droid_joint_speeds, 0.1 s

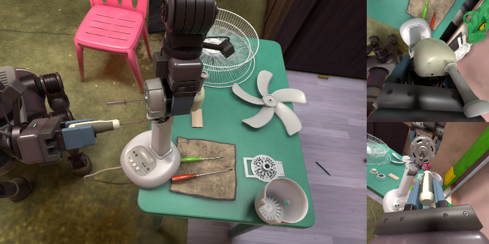R joints 69 5 -72 77 -29 -4 49, 530 334 1024, 20 98 -4, 76 -13 64, 25. L joints 64 102 -72 103 106 -59 92, 531 519 1053, 20 -14 -97, 96 -18 22, 74. Torso joints 247. Camera 788 368 1447, -42 30 -86, 43 90 10

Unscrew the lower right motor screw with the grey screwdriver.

[0.10, 0.02, -0.08, -0.03, -1.05, 0.00, -1.11, 1.00, 0.00, 0.00, 0.00, 0.00, 0.00, 0.00, 0.00, 0.31, 0.000]
